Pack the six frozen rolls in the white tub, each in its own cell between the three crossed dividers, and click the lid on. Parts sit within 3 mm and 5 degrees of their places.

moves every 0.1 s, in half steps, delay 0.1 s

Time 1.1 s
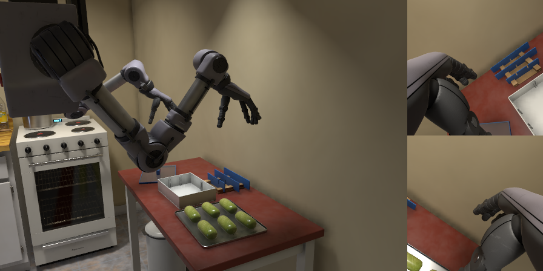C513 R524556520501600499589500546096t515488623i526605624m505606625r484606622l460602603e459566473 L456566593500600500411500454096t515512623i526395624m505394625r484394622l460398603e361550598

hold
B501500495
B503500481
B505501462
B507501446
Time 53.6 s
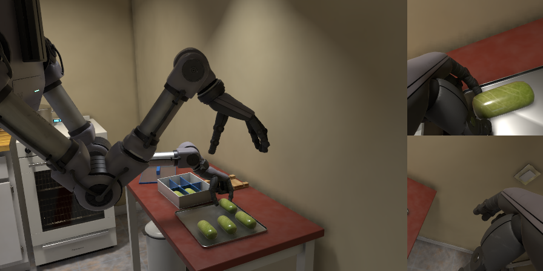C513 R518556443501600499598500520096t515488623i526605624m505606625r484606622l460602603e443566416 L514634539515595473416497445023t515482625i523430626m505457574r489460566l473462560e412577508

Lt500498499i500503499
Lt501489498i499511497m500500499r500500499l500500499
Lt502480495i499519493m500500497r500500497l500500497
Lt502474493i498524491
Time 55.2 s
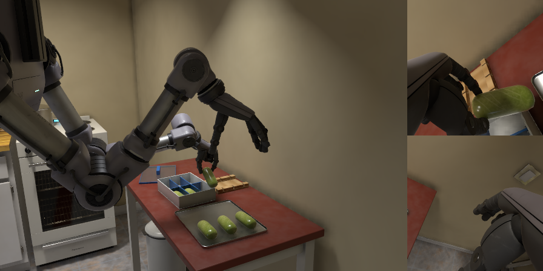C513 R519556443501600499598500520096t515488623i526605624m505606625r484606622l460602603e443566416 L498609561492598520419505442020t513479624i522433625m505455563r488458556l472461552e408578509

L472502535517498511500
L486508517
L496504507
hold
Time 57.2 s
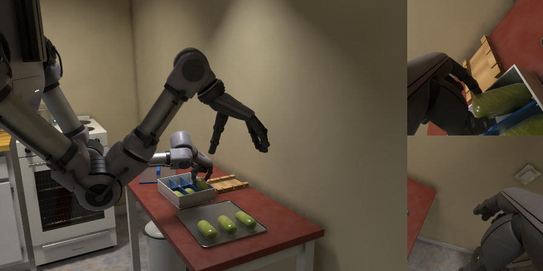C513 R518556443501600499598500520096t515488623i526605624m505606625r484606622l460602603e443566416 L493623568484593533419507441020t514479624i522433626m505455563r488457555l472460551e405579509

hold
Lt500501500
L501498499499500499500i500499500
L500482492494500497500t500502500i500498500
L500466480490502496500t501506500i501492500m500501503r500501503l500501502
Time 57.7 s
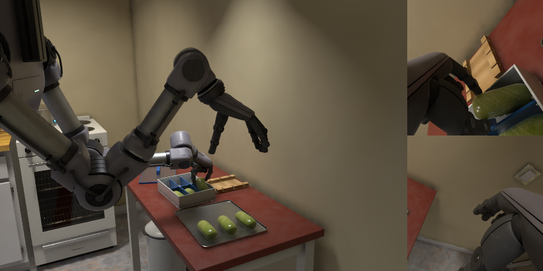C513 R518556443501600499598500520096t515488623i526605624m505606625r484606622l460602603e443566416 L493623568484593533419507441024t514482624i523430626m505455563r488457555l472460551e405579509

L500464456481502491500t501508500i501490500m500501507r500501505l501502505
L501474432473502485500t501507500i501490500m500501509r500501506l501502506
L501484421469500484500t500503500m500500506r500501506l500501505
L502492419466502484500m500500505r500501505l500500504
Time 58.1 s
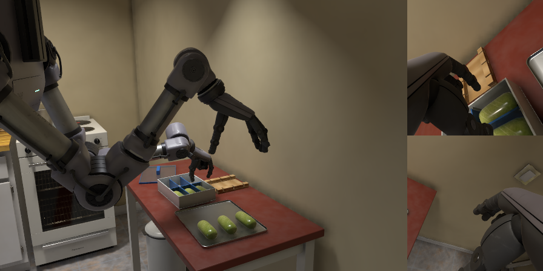C513 R518556443501600499598500520096t515488623i526605624m505606625r484606622l460602603e443566416 L493616557492598519419505441035t515489625i524420626m505457570r488459561l473462556e402581507

L501500424464502482500r500501504
L501502426464502482500
L500506431464502482500
L501506432466502481500
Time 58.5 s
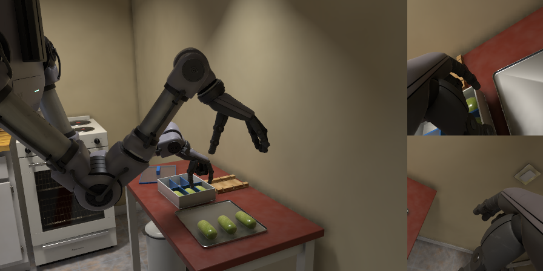C513 R518556443501600499598500520096t515488623i526605624m505606625r484606622l460602603e443566416 L494616540504600495419500442036t515489625i524418626m505457574r489460565l473462559e397583502

L498510432467502482500
L500510431464500482500
L501512432464500482500
L501514432466502484500
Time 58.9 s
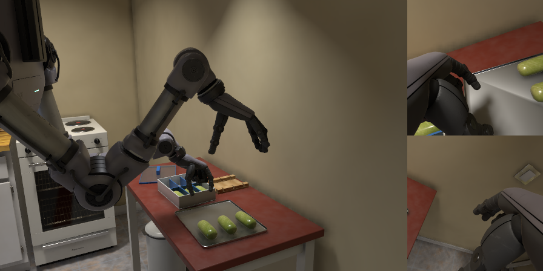C513 R518556443501600499598500520096t515488623i526605624m505606625r484606622l460602603e443566416 L494618525516594471418496443036t515489625i524418626m505457574r489460566l473462559e391584498

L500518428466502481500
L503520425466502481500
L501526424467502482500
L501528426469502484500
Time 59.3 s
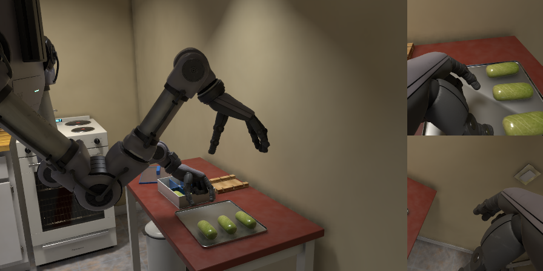C513 R518556443501600499598500520096t515488623i526605624m505606625r484606622l460602603e443566416 L495621509527582449417493445036t515489625i524418626m505457574r489460566l473462559e385585493

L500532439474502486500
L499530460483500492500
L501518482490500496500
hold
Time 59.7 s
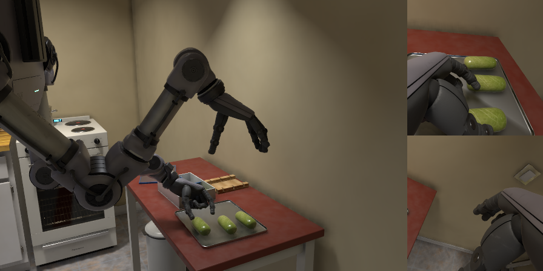C513 R518556443501600499598500520096t515488623i526605624m505606625r484606622l460602603e443566416 L495627498532570437416491447036t515489625i524418626m505457574r489460566l473462559e382585488

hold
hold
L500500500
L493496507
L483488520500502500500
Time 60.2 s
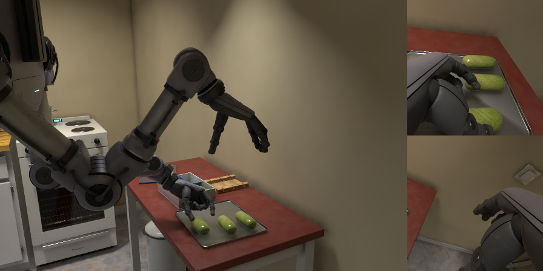C513 R518556443501600499598500520096t515488623i526605624m505606625r484606622l460602603e443566416 L495627498533569436416491447036t515489625i524418626m505457574r489460566l473462559e382585488

L475490532500504500500
L474504536
L478512526501502501500
L489508512
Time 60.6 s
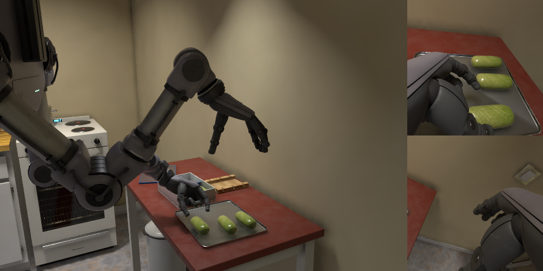C513 R518556443501600499598500520096t515488623i526605624m505606625r484606622l460602603e443566416 L490626504531570436415491449036t515489625i524418626m505457574r489460566l473462559e377585495

hold
hold
hold
L500512500t500497500i500503500
L499522499499498499500t500496500i499505500
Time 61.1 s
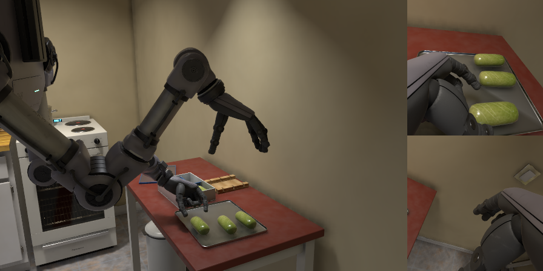C513 R518556443501600499598500520096t515488623i526605624m505606625r484606622l460602603e443566416 L489627505531570436415491449036t515489625i524418626m505457574r489460566l473462559e376585496

L499530499t500496500
L499530499500498500500t500497500i499505500
L500524500t500497500i499505500
L500516500t500497500i499505500
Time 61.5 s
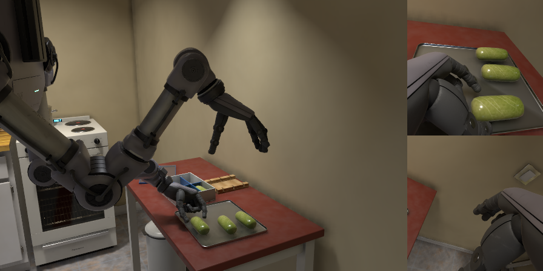C513 R518556443501600499598500520096t515488623i526605624m505606625r484606622l460602603e443566416 L489633505532570436415491448029t515485625i523424626m505457574r489460566l473462559e376585496

L499510501t500496500i499506500
Lt500496500i499506500
Lt500496500i499506500
Lt500495500i500503500
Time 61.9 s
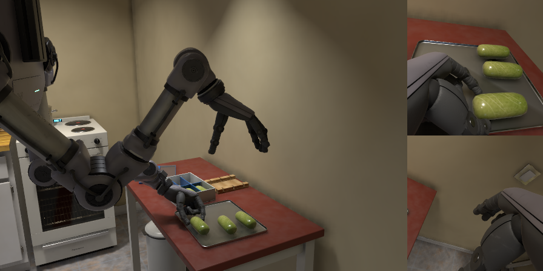C513 R518556443501600499598500520096t515488623i526605624m505606625r484606622l460602603e443566416 L489634505532570436415491448022t515481625i522431626m505457574r489460566l473462559e377585496

Lt500491499i499509498
Lt502482496i499517494m500500497r500500497l500500498
Lt502475493i498525490
Li498524491m500500497r500500497l500500497
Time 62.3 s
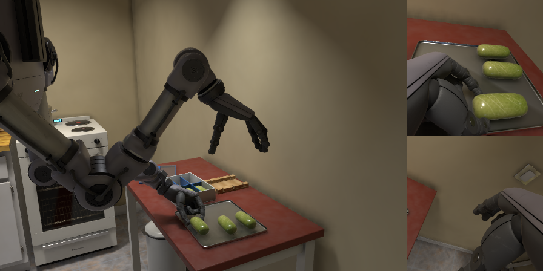C513 R518556443501600499598500520096t515488623i526605624m505606625r484606622l460602603e443566416 L489634505532570436415491448020t514480625i522432626m505457572r489460564l473462558e377585496

L500498500t504474493i498525491m500500497r500500497
L496482507m500500497l500500498
L492462520m500500497r500500497l500500498
L481450546503500500500
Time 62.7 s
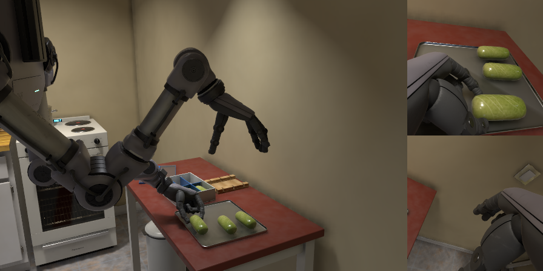C513 R518556443501600499598500520096t515488623i526605624m505606625r484606622l460602603e443567416 L489632506532570436415491448019t513479624i522433626m505457569r489460561l473462556e376585496

L470446569506500503500m500500497r500499497l500499498
L464450584513498507500
L461452593519498509500
L460458591523498511500t506475493m500499497r500499498l500499498
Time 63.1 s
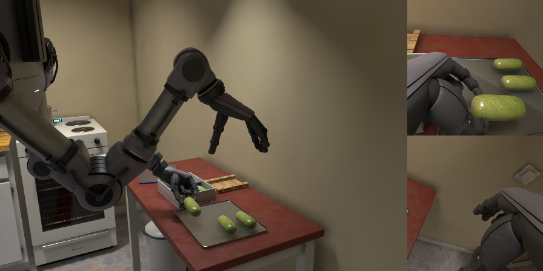C513 R518556443501600499598500520096t515488623i526605624m505606625r484606622l460602603e443566416 L483622520531575441416492446019t513479624i522433626m505457566r488459558l473461553e370583508

L460460591524498512500
L460466591526498514500
L461468593526498514500
L460470594527498515500
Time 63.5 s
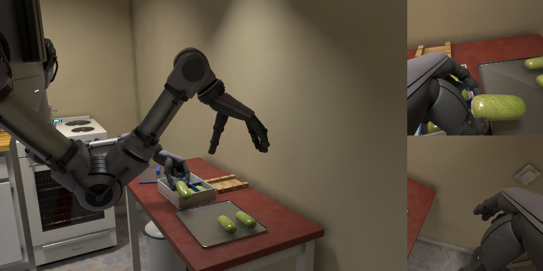C513 R518556443501600499598500520096t515488623i526605624m505606625r484606622l460602603e443566416 L474615540524586456417494444019t513479624i522433626m505456563r488458556l472460552e363577526

L460472594527498515500
L458474596526498514500
L458478596526498514500
L460484594524498512500t507475493m500499500r500499500l500499499
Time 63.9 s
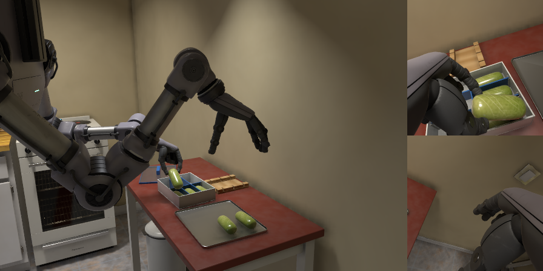C513 R518556443501600499598500520096t515488623i526605624m505606625r484606622l460602603e443567416 L465609560516595473419497442019t513479624i522433626m505456563r488458556l472460552e357565545

L464490587520498511500
L470500569514498508500
L478508546510498504500
L489510520
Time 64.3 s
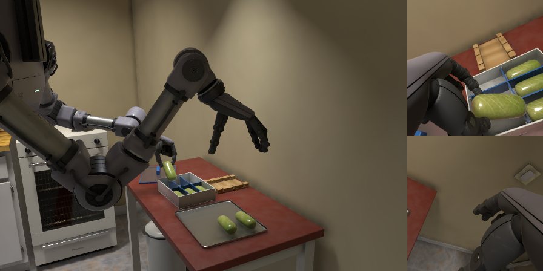C513 R518556443501600499598500520096t515488623i526605624m505606625r484606622l460602603e443566416 L458608577509599486420499441020t515479624i522433626m505455563r488457556l472459551e353550558

L496504507501500501500
hold
hold
L501504499503502503500
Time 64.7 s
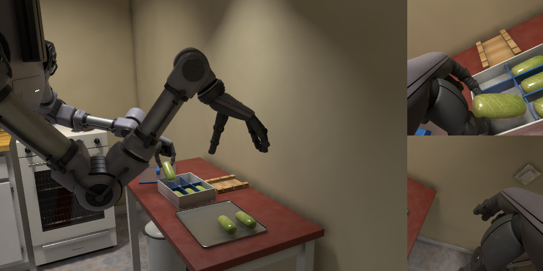C513 R518556443501600499598500520096t515488623i526605624m505606625r484606622l460602603e443566416 L458609579509599487420499440020t515479624i522433626m505455563r488457556l472459551e352548559

L501510499504502504500
L501522499504502504500
L500534500504502504500
L500544500
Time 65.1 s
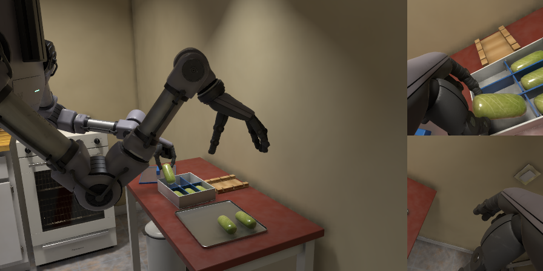C513 R518556443501600499598500520096t515488623i526605624m505606625r484606622l460602603e443566416 L458612579506599490419499442020t516479624i522433626m505455563r488457556l472459551e354553556

L500550500t504475493
L500548500
L501538499500500500500
L500520500
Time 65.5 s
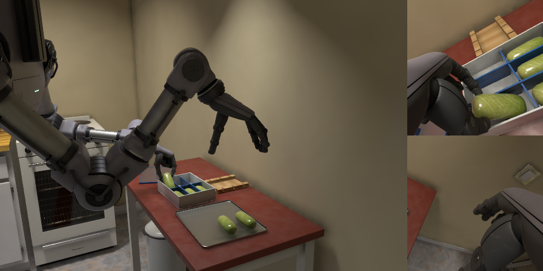C513 R518556443501600499598500520096t515488623i526605624m505606625r484606622l460602603e443566416 L458622578505599490419499442020t515479624i522433626m505455563r488457556l472459551e356562548

L500508500
hold
hold
L500500503t503481496i498519494
Lt501493499i499507498
